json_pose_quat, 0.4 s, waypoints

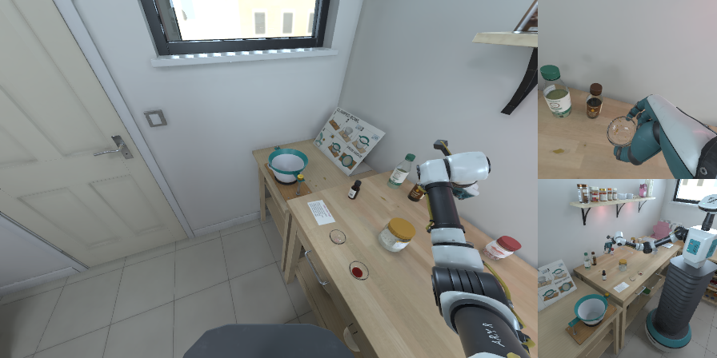R 532 -621 251, 29 1 -96, 12 -99 3, 35, tips 14 12 124, 15 78 125, 7 45 63, -10 43 56, -22 42 51. Base. Head 0 41. Camera 80 -8 719, 75 0 -66, 0 -100 -1
{"arm": {"position": [0.532, -0.621, 0.251], "rotation": [0.006, 0.987, 0.063, 0.146], "gripper": 0.035, "thumb": [0.014, 0.012, 0.124], "index": [0.015, 0.078, 0.125], "middle": [0.007, 0.045, 0.063], "ring": [-0.010, 0.043, 0.056], "little": [-0.022, 0.042, 0.051]}, "base": [0.000, 0.000, 0.000], "head": [-0.001, 0.719]}

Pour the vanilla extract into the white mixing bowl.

{"arm": {"position": [0.530, -0.620, 0.253], "rotation": [0.007, 0.987, 0.063, 0.147], "gripper": 0.020, "thumb": [0.015, 0.026, 0.123], "index": [0.016, 0.066, 0.124], "ring": [-0.010, 0.043, 0.055]}, "base": [-0.081, -0.028, -0.173]}
